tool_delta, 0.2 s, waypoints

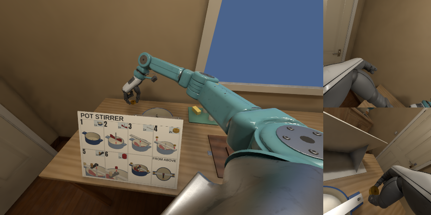R -157 369 490, 0 100 1, -92 0 -40, 13, tips 15 27 124, 16 66 125, 7 45 62. L -431 31 179, 56 45 70, 77 3 -64, 96, tips 15 12 123, 21 -106 124, 4 -106 125. Base. Head -40 40. Camera 554, 0 64 76, 100 0 0

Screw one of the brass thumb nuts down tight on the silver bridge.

R500500505500500500487t501512497i501490497m500500500 L500500500
